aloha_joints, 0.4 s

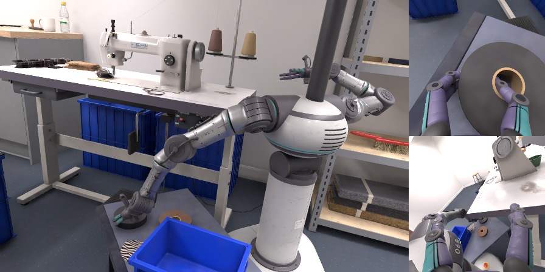R joints 140 88 77 140 -35 -32 90, 230 -106 558, 34 93 -13, 85 -36 -38, 83, tips 0 -50 96, 8 49 97, -8 49 97. L joints 48 48 17 42 127 -35 -52, 262 509 17, 61 26 -74, 39 -92 0, 34, tips 0 25 96, 8 -21 96, -8 -21 96. Torso joints 16. Camera -613 676 673, 83 -45 -34, -44 -89 9
[0.837, 0.830, 0.297, 0.736, 2.213, -0.619, -0.902, 0.41, 0.000, 0.025, 0.096, 0.008, -0.021, 0.096, -0.008, -0.021, 0.096, 2.439, 1.544, 1.340, 2.448, -0.618, -0.551, 1.573, 1.00, 0.000, -0.050, 0.096, 0.008, 0.049, 0.097, -0.008, 0.049, 0.097, 0.016]

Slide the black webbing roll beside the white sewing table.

[0.849, 0.808, 0.297, 0.740, 2.204, -0.632, -0.928, 0.23, 0.000, 0.009, 0.093, 0.008, -0.006, 0.093, -0.008, -0.006, 0.093, 2.411, 1.451, 1.295, 2.402, -0.721, -0.613, 1.577, 0.89, 0.000, -0.044, 0.096, 0.008, 0.043, 0.097, -0.008, 0.043, 0.097, 0.016]
